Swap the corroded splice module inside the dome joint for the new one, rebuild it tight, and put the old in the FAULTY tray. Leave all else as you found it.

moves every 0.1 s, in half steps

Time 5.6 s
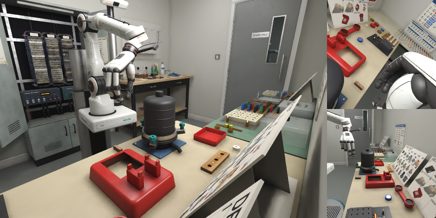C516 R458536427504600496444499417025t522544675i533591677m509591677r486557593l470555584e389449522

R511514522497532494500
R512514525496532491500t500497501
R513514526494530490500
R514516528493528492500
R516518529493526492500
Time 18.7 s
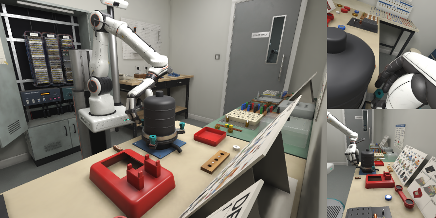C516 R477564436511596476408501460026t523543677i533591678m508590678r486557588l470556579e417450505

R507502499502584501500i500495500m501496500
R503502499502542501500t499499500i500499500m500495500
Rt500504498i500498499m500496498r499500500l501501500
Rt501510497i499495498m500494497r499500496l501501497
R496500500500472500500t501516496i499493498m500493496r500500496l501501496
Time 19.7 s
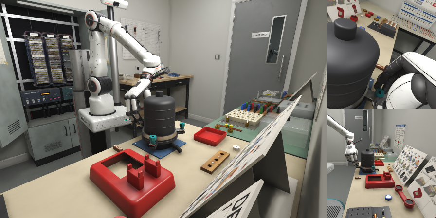C516 R477564435518597483430500429017t522548676i534586678m509587677r486557586l470557578e402448512

R494498494498418499500t501510497i499496499m500495498
R495498497498448499500t500504499i500499500m500498500r500500501l500500501
R496498498498482499500t500499500i500501500m500501500
Ri500501500m500502500r500499502
Rt499498500i500502500m500502500
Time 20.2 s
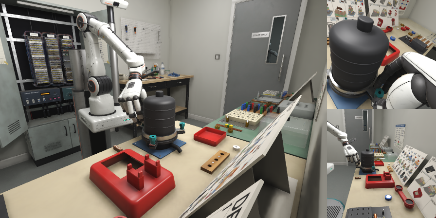C516 R476564435525597493472500404020t523546676i534587678m508588678r486557586l469557577e390449519

Rt499498500i500502500m500503500
Rt499497500i500503500
hold
R500500500500506500500t500498500m500501500r500500503l500500502
R501500503500536500500i500501500l501498504
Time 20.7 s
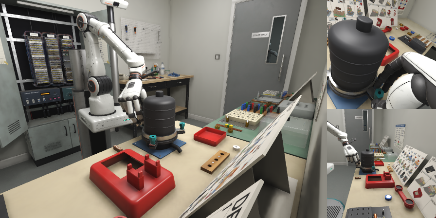C516 R476564435525597492470500405027t522542676i534591678m508591677r486557587l469557578e390449519

R503500504500568500500t500499500i500501500l501498505
R505500503500588500500m500501500r500500503l501498504
R508500502502600501500t500499500r500500503l500500503
R508502502502608501500t500504500i500495500m500496500r499500504l500500502
R508502502502612501500
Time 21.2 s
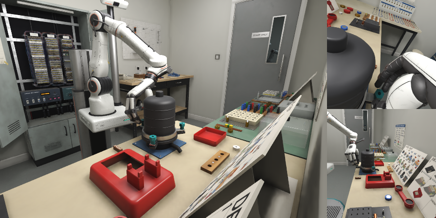C516 R477564435515596477415501448029t521542676i534592678m508592678r486557591l470555584e416450506

R506502501502590501500i500495500
R503502499502546501500t500503500i500495500m500496500
Rt500503500i499500500m501500500
Rt500503500
R497500501500476500500t500503499i499496499m500498499r500501500
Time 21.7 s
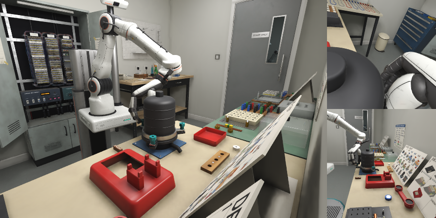C516 R477564435501597474400500498020t522546677i534588679m509588678r486557593l470555584e429454499

R493500501500434500500t500508497i499492498m499495498r500501497l501501497
R489498499501402498500t501513496i499489497m499493497r500500496l501501496
R489498499501390498500t500511497i499493498m500494498r500500496
R490498497500394500500t500513497i499493498r500500496l501501496
R492498498500404500500t500513496r500501496
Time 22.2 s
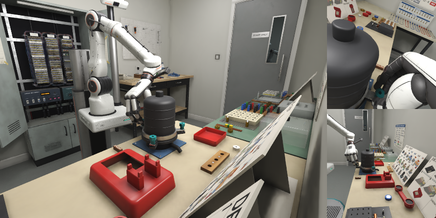C516 R477564435519597483434500425016t522547676i534584678m509585677r486557589l470557580e404448511

R493498496501412498500t500510497i499495498m500497499r500500497
R495498497499446497500t500504499i500498500m500499500r500500501l500499501
R496498500498480499500t500499500i500501500m500501500r500500503l500499502
Rt499499500i500501500
R500498500498508499500t499498500i499501500m500502500
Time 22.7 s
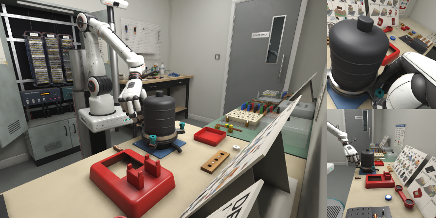C516 R476564435525597493472500404019t523546676i534586678m509587677r486557589l470556580e390449519

R501498503498536499500t500497500i499502500m500502500
R503500504500568500500t500496500i500503500m500504500
R505500503500590500500t500498500i500503499m500502500
R507500504501602503500
R508502502501610503500t499504500i500495500m500497501r500500505l500499505
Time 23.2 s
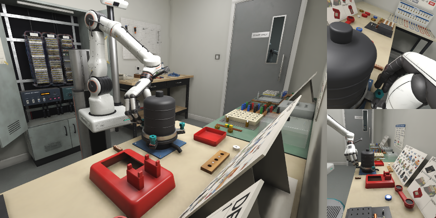C516 R477564436516596479420500440026t522543676i534590678m509590677r486557589l470556580e409449509

R509504500502612501500i500496500
R506502501502590501500t499504500i500495500m500496500
R503502499502548501500t500499500i499500500m500495500
Rt500501499i499498499m500499499l501500500
R497500501501498498500t501507498i499495498m500496498r500500497l501501497
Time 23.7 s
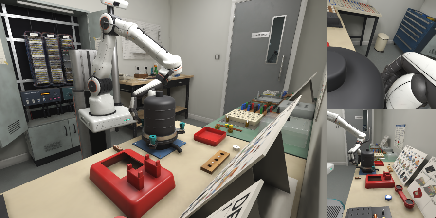C516 R477564435500597474400500498021t521545676i533587678m509587678r486557594l470555585e429454498

R497500501501476498500t501513497i499493498m500494497r500500496l501501496
R494498499501434498500t501514496i499493498m500493497r500500496
R489498499501402498500r500500496l501501496
R489498499500392500500t501512497i499493498r500500496
R490498497500396500500r500500496l501501497
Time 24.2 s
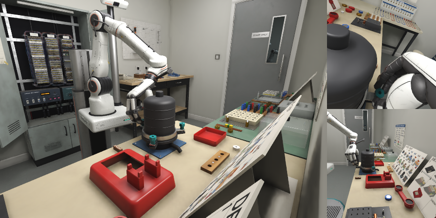C516 R477564435516597480421500438018t521547676i533586678m509586677r486557588l470557579e410449509

R493498496499404497500r500501496l500501497
R493498496499414497500t501510497i499495498m500495498r500500497
R496498498498446499500t500504499i500498500m500498500r499500500l500499500
R498498499t500499500i500501500m500501500r500500502l500499502
Ri500501500m500501500
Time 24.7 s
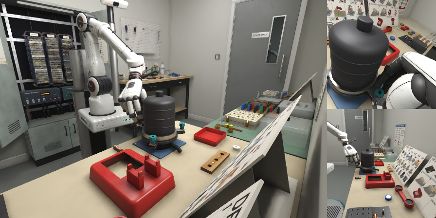C516 R476564435525597493472500404019t522546676i534587678m509587678r486557586l470557577e390449519

R500500500500508500500t499498500i500501500m500502500l501500501
R500500500500536500500t500498500i500502500m500502500r500500501
R502498501500568500500t500497500i500502500m500503500
R505500503500588500500m500502500
R507502504499602502500i500502500r500500503l500500502
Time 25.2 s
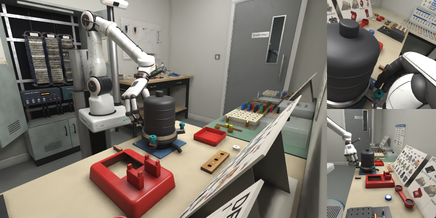C516 R476564435522596485441500419025t522543676i534590678m509590677r487557587l470557578e402448512

R508502502501610503500t500504500i500495500m500496500r499500507l500499506
R509502500502612501500
R506502501502592501500m500496500l500499504
R502502501502548501500t499503500i500499500m500501500
Rt500500501m500501500
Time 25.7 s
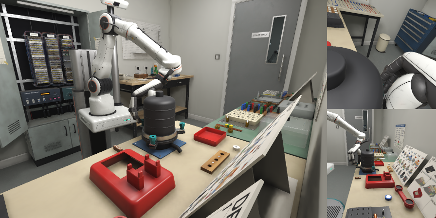C516 R477564435500596473400500497019t522546676i534586678m509588678r486557594l469556585e429454499

R497500501t500503499i499496499m500497499r500500499l501500499
R496500500501478498500t501509497i498493498m500494498r500500496l501501496
R493500501501434498500t501514495i498491497m499492497
R489498499501402498500r500500496l501501496
R489498499500390500500t501510497i499493498m500495499r500500496l501501496
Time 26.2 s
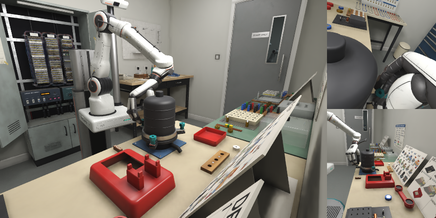C516 R477564435512597477410501457016t522548676i534584678m508586677r486557590l470557581e417450505

R490498497500394500500t501512497i499493498r500500496
R492498498501402498500m500496499r500501496l500501497
R493498496499412497500t500510497i499495498l500500498
R495498497498446499500t500504499i499498499m500499499r500500501l501500500
R497498501498482499500t500499500i500501500m500501500l501499502
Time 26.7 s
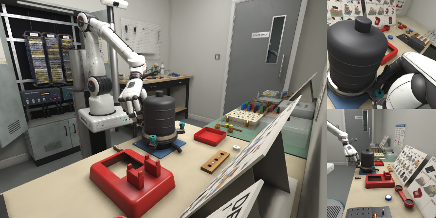C516 R476564435525597493470500404017t523547676i534585678m509586677r486558585l470558577e391449519

Rt499499500i500501500m500502500
R498498499500506500500t499498500i500501500m500502500l500500501
R500500500500536500500t500497500i500502500m500502500
R503500504500568500500t500496500i500503500m500503500
R505500503499588502500
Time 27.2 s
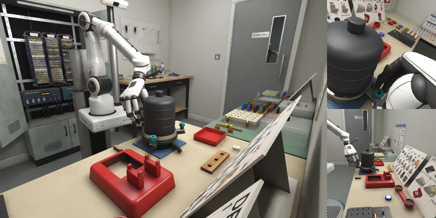C516 R476564435523596487448501414024t522544676i534589678m509589677r486557587l470557578e397448515

R507500504499602502500t500499500r500500501
R508502502502610501500t499504501i499494500m500496501r500500507l501498506
R509502500502610501500i499494500m500496501
R507502499502592501500t499504500i500494499m500496500
R503504499502548501500t500501500i500500499m500495500
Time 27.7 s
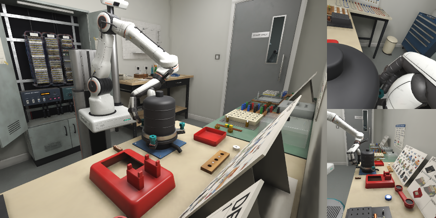C516 R477564435502596473400500492020t521546677i534586679m509588678r486557594l470555584e427453500

R499502502t501504499i499496499m500497499
Rt501510498i499494499m500495498r500500497l500501498
R497500501500478500500t501516496i498491498m500493497r500500496l501500496
R494500499500434500500t501516495i498491497m500493496r500500496l501501496
R489498499501402498500i498491497m500493497r500500496l501501496
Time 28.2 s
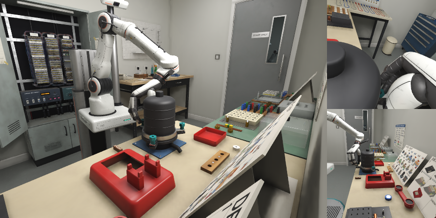C516 R477564435506597475403500476017t522547677i534586678m509587678r486557590l470556581e423452502

R489498499501390498500r500500496l501501496
R490498497501396498500r500500496
R493498496500402500500r500501496l500501497
R493498496498412499500t501512497i499493498m500494498r500500497
R495498497498444499500t500505499i500497499m500498499r499500500l501500500
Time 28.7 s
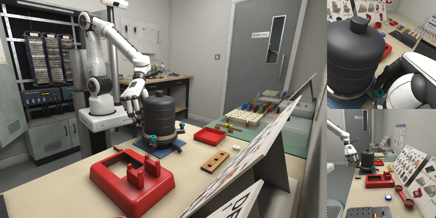C516 R477564435523597489457500410017t522547676i534585678m509586678r487557585l470557576e392449517

Rt500499500i500501500m500501500r500500502l501499502
R498500499500498500500
Rt500498500i499502500m500502500
Rt500498500i500502500m500502500
Rt500495500i500505500m500505500r500500501l500500501
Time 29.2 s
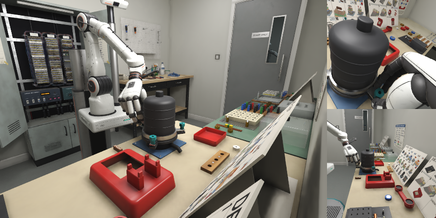C516 R476564435525597493472500404023t522544677i534588678m509589678r487557586l470557578e390449519

Rt500496500m500503500r499500503l500499502
Rr499501504l500499505
R500498500500504500500r499501504l500499505
R502498501500532500500r500500503l500500503
R503500504500566500500r500500503l500500502
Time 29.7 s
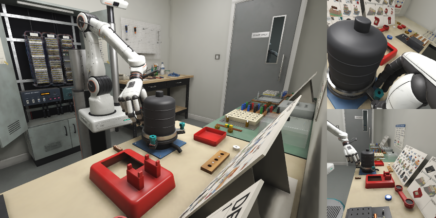C516 R476564435524597492468500405030t522541677i534592678m509592678r486558591l470555583e392449518

R505500503500586500500r500499502
R507500504499600502500
R507502504501608503500t500505500i500494500m500495500
R508504502502614501500i500493500
R507504499502596501500t500505500i500493500m500495500
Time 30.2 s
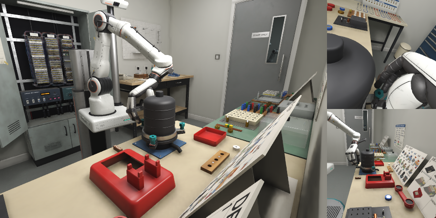C516 R477564436507596474403501475023t522544677i534588679m509588678r486557594l469555584e422451503

R504502500502552501500t500505500i500493500m500495500
Rt499505500i500498500m500499500
Rt499505500i499499499
R496500500501480498500t500505498i498494498m500496498
R491500500500440500500t501510496i498490497m499493497r500501496l501501497
